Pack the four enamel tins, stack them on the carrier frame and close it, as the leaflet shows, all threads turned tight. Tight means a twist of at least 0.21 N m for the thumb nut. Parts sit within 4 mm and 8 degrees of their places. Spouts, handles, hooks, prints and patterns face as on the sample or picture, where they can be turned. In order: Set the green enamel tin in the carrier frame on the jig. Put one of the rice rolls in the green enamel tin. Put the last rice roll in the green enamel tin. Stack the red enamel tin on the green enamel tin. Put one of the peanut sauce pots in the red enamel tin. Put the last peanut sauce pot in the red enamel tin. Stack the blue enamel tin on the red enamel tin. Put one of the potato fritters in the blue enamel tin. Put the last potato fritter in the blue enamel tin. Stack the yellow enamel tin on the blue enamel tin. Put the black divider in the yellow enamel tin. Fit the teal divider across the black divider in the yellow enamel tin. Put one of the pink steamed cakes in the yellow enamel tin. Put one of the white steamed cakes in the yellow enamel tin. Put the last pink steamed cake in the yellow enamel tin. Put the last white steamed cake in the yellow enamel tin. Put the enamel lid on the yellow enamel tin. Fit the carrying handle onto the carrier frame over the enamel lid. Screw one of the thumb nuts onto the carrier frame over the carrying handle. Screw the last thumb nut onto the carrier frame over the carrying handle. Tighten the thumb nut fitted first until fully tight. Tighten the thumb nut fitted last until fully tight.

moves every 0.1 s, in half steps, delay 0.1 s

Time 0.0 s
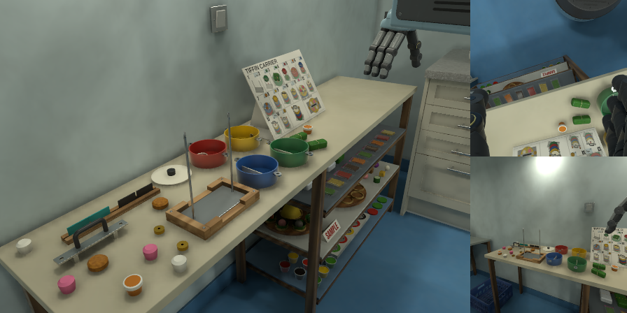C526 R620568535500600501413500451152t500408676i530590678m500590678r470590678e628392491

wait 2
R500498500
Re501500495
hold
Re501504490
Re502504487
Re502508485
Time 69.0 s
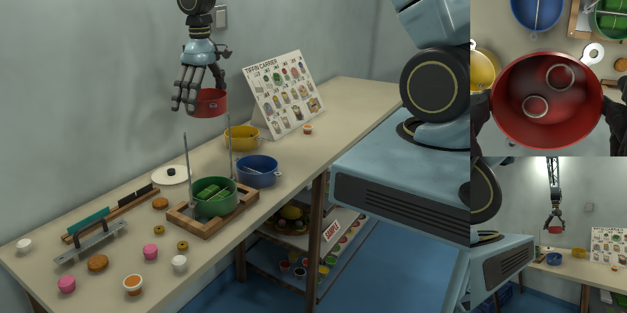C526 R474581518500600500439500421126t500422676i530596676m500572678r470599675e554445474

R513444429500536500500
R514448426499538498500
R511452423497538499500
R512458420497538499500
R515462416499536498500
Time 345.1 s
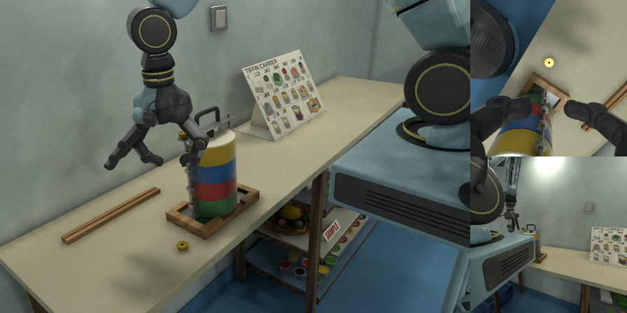C526 R461591425501600500401501515037t500469658i530625657m500529661r470624658e541441452

R499602498
R503604501
R503598501
R501586502e442546500
R501572502e451540500
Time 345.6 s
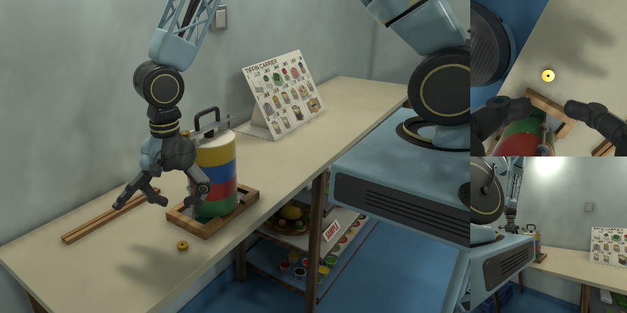C526 R461617424500600500401500517037t500469658i530625657m500529661r470624658e524453452

R500560500e459534494
R502546499e467526492
R502532499
R501516502
hold
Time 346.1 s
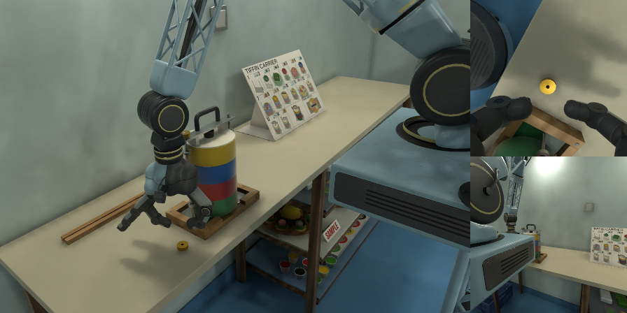C526 R461629424500600499401500516037t500469658i530625657m500529661r470624658e513461452

R500500500
R500500500502500499500
hold
hold
R503516501
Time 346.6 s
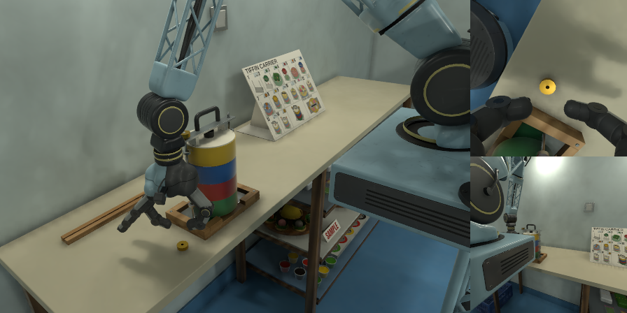C526 R461630424500600500401500517037t500469658i530625657m500529661r470624658e513461451

R503532501
R502546499
R502548499
R503546501
R500538500
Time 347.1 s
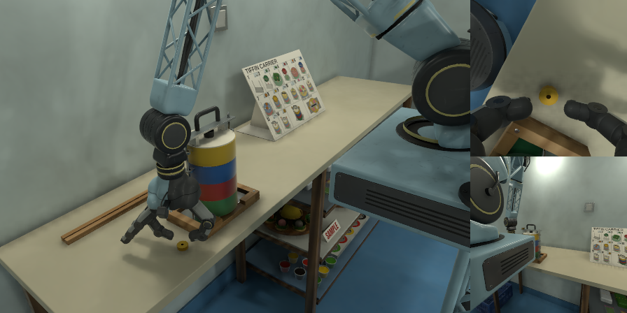C526 R461639424500600500401500517037t500469658i530625657m500529661r470624658e507466449

R500528500
R500520500
R500510500
hold
hold
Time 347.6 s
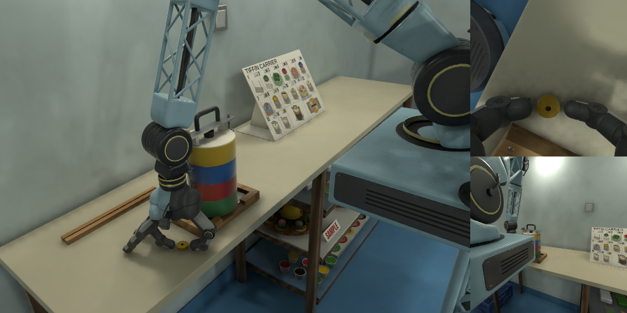C526 R461645424500600500401500517037t500469658i530625657m500529660r470624658e502471447

Rt500504500m500498500
Rt500507500m500494500
hold
Rm500495500
Rm500494500
Rt500502500
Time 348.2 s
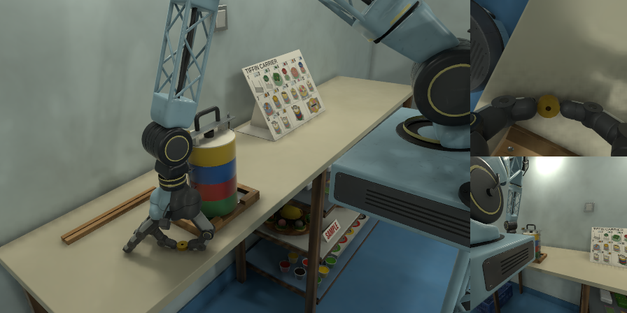C526 R461645424500600500401500517025t500475658i530625657m500523660r470624658e502471447

Rt500499499m500498499
Rt500501498i500495504m500494497r500499501
Rt500504496i500493506m500490494r500494505
Rt500506497i500493506r500491508
Rt500508497i500492506m500489495r500491507
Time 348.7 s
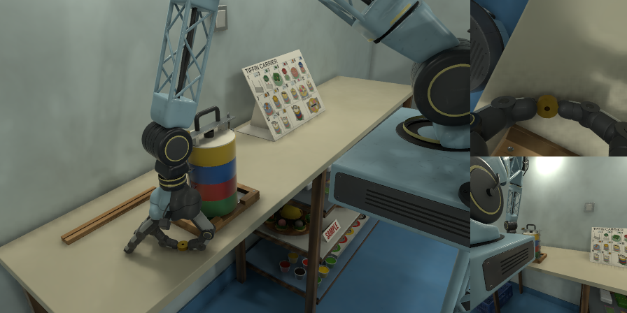C526 R461645424500600500401500517022t500474657i530621660m500520660r470622659e502471447

Ri500492506r500492506
Ri500492506r500492506
R503502501499500498500i500492505r500493505
Ri500492505
R504500500i500492505
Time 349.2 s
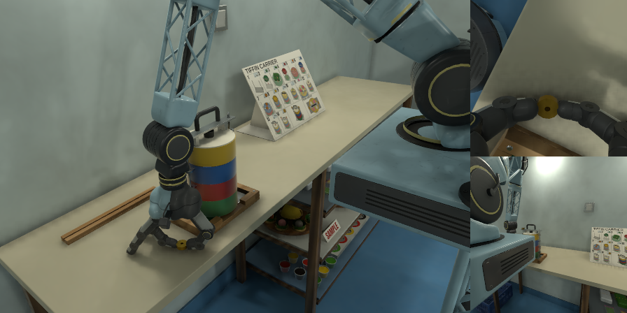C526 R461644424498600500401498516021t500476657i530614666m500520659r470613667e503470446

R504484500i500492505
R504460500i500492505r500497502
R503428501i500492505
R500402500i500492504e566446535
R498388501i500493504
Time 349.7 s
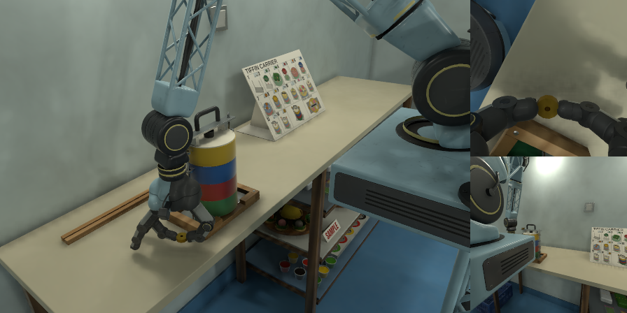C526 R462636424499600500401499516021t500476657i530604672m500520659r470605672e508465448

R498384501
R499384498i500496502
R499382498
R502382503497498499500
R502382508497494499500e583452506
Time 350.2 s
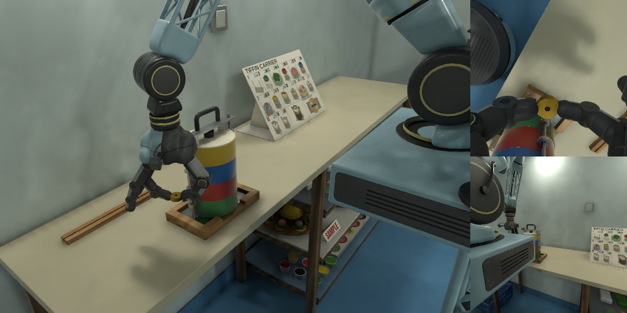C526 R461607424499600500401499516021t500476657i530596676m500520659r470605672e529448452

R505384516499492498500e584456503
R508388525499490498500
R516394537499490498500
R522400552499490498500
R529414571500488500500
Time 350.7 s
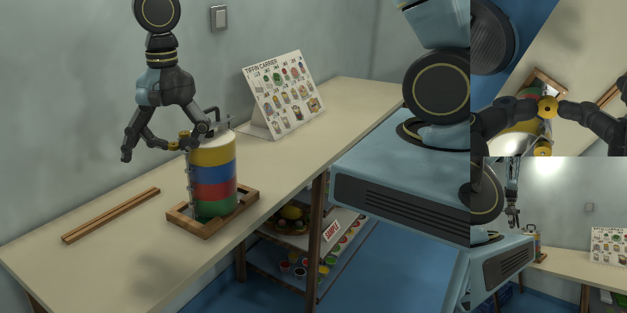C526 R464578429499600500400500509021t500476657i530595676m500520659r470605672e551436450

R533430585500488500500
R540450597499488498500
R542468603499488498500
R544486607500488500500e542494514
R544500607500488500500
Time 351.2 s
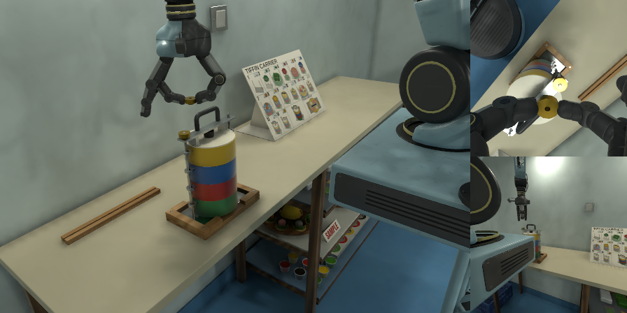C526 R473562451499600499400499498021t500476657i530595676m500520659r470605672e569430447

R545514604500490500500
R543522601502490499500
R539528591502492499500
R534532580502492499500
R529534567502494499500
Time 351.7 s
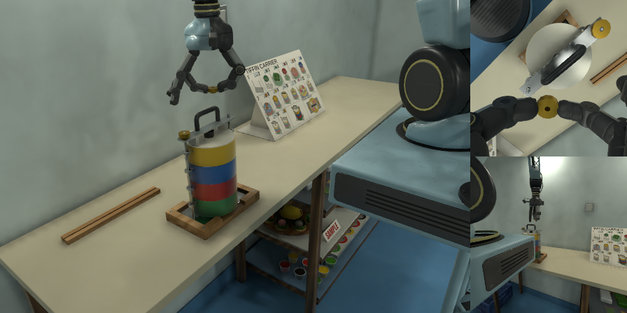C526 R484566477499600499401499489021t500476657i530595676m500520659r470605672e576430455

R522530552502494499500
R515526536
R510522524
R505512511
R502504503
